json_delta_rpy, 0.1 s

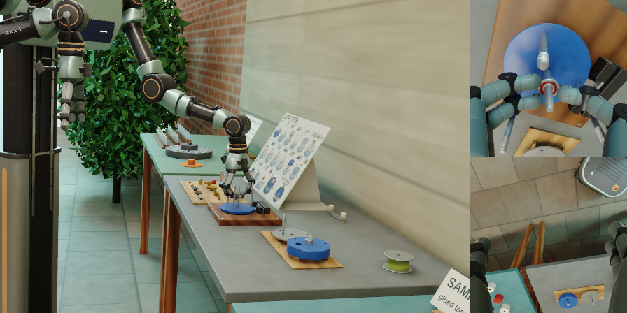R 384 -371 349, 3 0 -100, -50 87 -1, 126, tips 0 -75 146, 12 74 147, -12 74 147. L 552 243 70, 9 0 -100, 48 87 4, 15, tips 0 17 130, 12 -15 131, -12 -14 130. Base. Camera 1266 -1385 519, -41 90 -18, 90 42 7

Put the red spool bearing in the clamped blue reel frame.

{"left": {"position": {"x": -0.6, "y": 0.3, "z": -8.0}, "grip": 0.00}}
